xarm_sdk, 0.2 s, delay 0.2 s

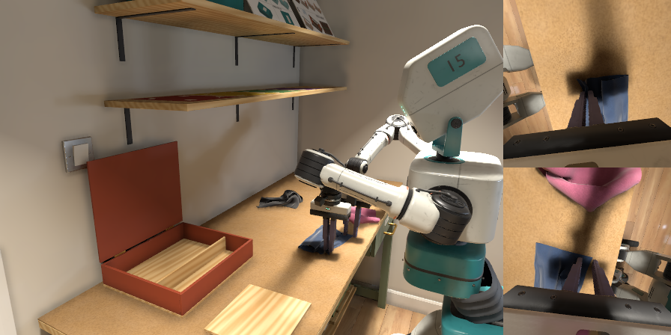R 355 -170 17, 3 0 -100, -100 -1 -3, 25. L 389 -20 13, -1 0 -100, 100 1 -1, 7. Base. Camera 30 1109 596, 49 -83 -25, -86 -51 -1
right.set_servo_cartesian([355.2, -169.7, 16.9, -178.5, 0.0, -89.5])
right.set_gripper_position(163)
left.set_servo_cartesian([389.0, -19.6, 13.1, -179.7, 0.0, 90.8])
left.set_gripper_position(45)
base.move(0.0, 0.0, 0.0)

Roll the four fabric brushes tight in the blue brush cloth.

right.set_servo_cartesian([355.3, -169.7, 13.9, -178.5, 0.0, -89.6])
left.set_servo_cartesian([390.0, -19.1, 10.1, -179.9, 0.0, 90.8])
left.set_gripper_position(46)
